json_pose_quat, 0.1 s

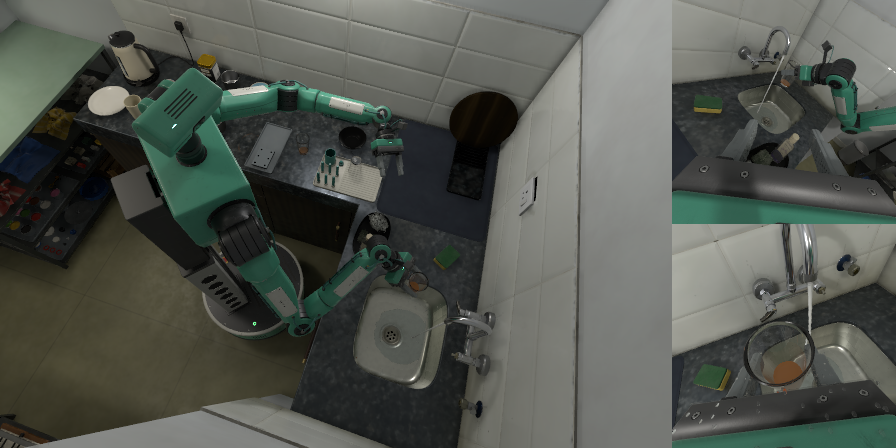R 511 -557 1085, 40 -71 -58, -88 -48 -1, 59. L 645 -177 1174, -32 -88 -35, -93 22 30, 69. Base. Camera 79 -659 2223, 24 35 -91, 86 -51 4
{"right": {"position": [0.511, -0.557, 1.085], "rotation": [0.231, 0.764, -0.454, 0.396], "gripper": 0.059}, "left": {"position": [0.645, -0.177, 1.174], "rotation": [0.515, 0.574, -0.587, 0.249], "gripper": 0.069}, "base": [0.000, 0.000, 0.000]}

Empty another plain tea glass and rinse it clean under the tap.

{"right": {"position": [0.508, -0.569, 1.055], "rotation": [0.172, 0.729, -0.508, 0.426], "gripper": 0.049}, "left": {"position": [0.645, -0.177, 1.173]}}
